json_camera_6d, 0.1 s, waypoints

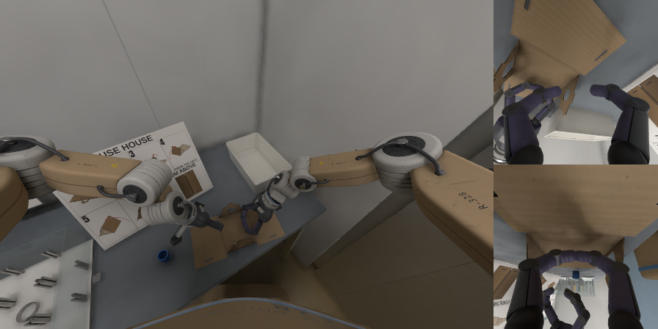R -12 224 601, -57 69 44, 34 68 -65, 0, tips 0 -6 129, 0 5 129. L -121 187 564, 24 40 89, -85 -36 39, 40, tips 0 29 130, 0 -28 131. Base. Camera 607, 0 -68 -73
{"right": {"position": [-0.012, 0.224, 0.601], "rotation": [0.750, 0.221, 0.623, 0.335, 0.685, -0.647], "gripper": 0.000, "thumb": [0.000, -0.006, 0.129], "index": [0.000, 0.005, 0.129]}, "left": {"position": [-0.121, 0.187, 0.564], "rotation": [-0.468, 0.847, -0.254, -0.852, -0.355, 0.385], "gripper": 0.040, "thumb": [0.000, 0.029, 0.130], "index": [0.000, -0.028, 0.131]}, "base": [0.000, 0.000, 0.000]}

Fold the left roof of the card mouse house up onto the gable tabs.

{"right": {"position": [-0.022, 0.227, 0.598], "rotation": [0.739, 0.231, 0.633, 0.335, 0.689, -0.642], "gripper": 0.000, "thumb": [0.000, -0.007, 0.129], "index": [0.000, 0.006, 0.129]}, "left": {"position": [-0.135, 0.206, 0.563], "rotation": [-0.270, 0.909, -0.317, -0.949, -0.196, 0.246], "gripper": 0.040, "thumb": [0.000, 0.029, 0.130], "index": [0.000, -0.029, 0.131]}, "base": [0.000, 0.001, -0.001]}
